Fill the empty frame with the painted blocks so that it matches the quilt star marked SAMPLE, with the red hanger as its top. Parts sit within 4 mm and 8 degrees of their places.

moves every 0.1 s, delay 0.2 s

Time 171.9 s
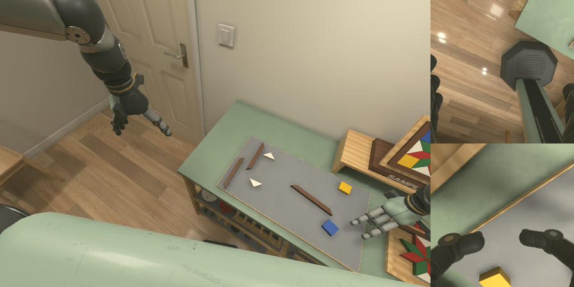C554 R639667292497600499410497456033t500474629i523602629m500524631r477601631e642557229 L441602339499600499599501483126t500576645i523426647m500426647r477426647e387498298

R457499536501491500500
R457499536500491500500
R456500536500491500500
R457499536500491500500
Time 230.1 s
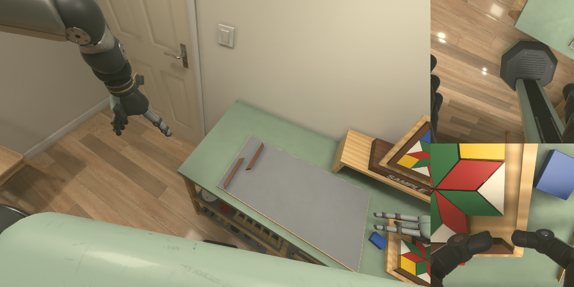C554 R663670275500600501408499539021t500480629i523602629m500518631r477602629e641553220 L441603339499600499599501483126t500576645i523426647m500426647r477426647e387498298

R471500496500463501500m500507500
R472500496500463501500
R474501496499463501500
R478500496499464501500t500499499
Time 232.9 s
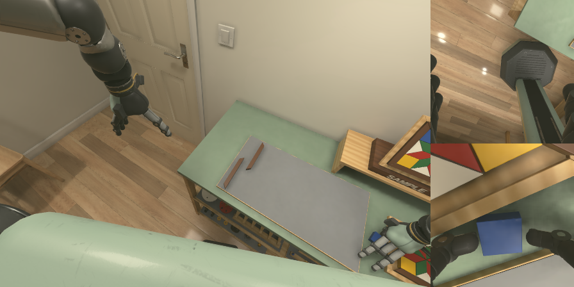C554 R644680272496600497421495438045t500468629i523602629m500530631r477602629e641555221 L441603339499600499599501483126t500576645i523426647m500426647r477426647e387498298

Rt500502500m500499500
Rt500506500m500496500
Rt500506500m500495500
Rt500505500m500495500
Rt500504500m500495500
Rt500499500m500498499r500500501
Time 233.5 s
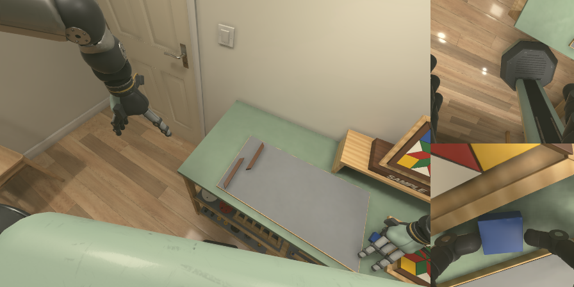C554 R644680272496600497421495438038t500472629i523602629m500527631r477602629e641555221 L441603339499600499599501483126t500576645i523426647m500426647r477426647e387498298

Rt500501499i500495504m500495498r500497503
R499496499i500494505r500494505
R499492499t500503499i500494505m500495499r500494505
R500484500i500494505r500494505
R499476500499500500500t500504499i500494505m500495499r500494505
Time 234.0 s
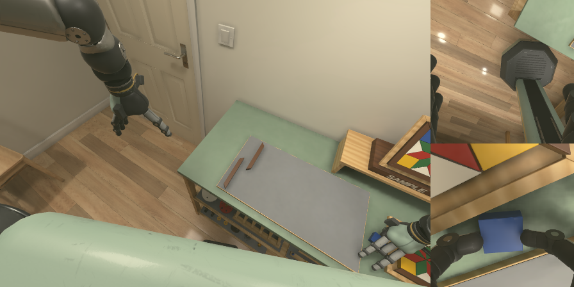C554 R644679272496600497421495438035t500472629i523598633m500525630r477599632e641555221 L441603339499600499599501483126t500576645i523426647m500426647r477426647e387498298

R501476499499503500500i500493505r500493505
R504482500500508500500r500494504
R510490500501517500500i500497502
R517494502501527499500i500497502r500496502
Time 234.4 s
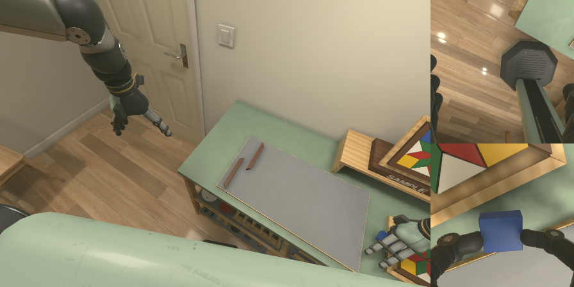C554 R645670272496600497419495441034t500473629i523591639m500525631r477591638e641552218 L441603339499600499599501483126t500576645i523426647m500426647r477426647e387498298

R523498503500534499500
R528501503500536499500t500504498i500498501r500496502
R530502503500536498500r500495502
R530502503500536498500
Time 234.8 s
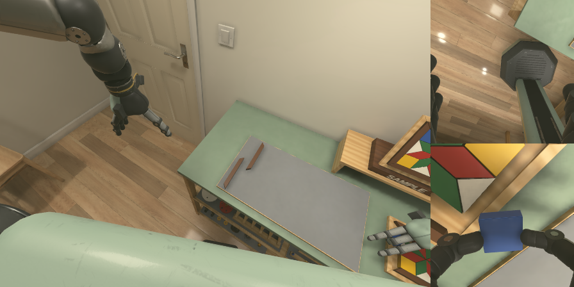C554 R653669274496600499402496479034t500473629i523587641m500525631r477587641e641551217 L441603339499600499599501483126t500576645i523426647m500426647r477426647e387498298

R527502503500536498500i500498501m500494498
R522501503500534498500
R516500502500527499500
R509500501500518499500
